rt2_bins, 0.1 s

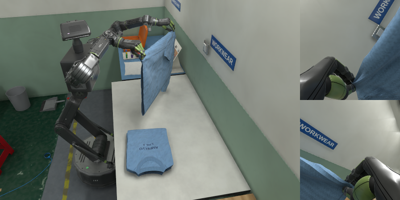R 474 -204 578, 56 -14 -82, 79 -22 58, 0, tips 17 30 123, 21 47 124, 3 44 124, -12 47 121, -28 88 110. L 672 384 509, 66 21 -72, -74 28 -61, 0, tips 12 -37 125, 22 -52 126, 5 -51 127, -12 -47 122, -28 -49 110. Base. Camera 573 -1388 1173, -4 79 -61, 100 4 -2

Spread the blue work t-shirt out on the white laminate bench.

0 125 122 128 128 129 125 255 128 128 128 128 128 128 128 128 128 128 128 128 128 128 128 132 120 128 128 128 125 255 128 128 128 128 128 128 128 128 128 128 128 128 128 128 128 128 128 131
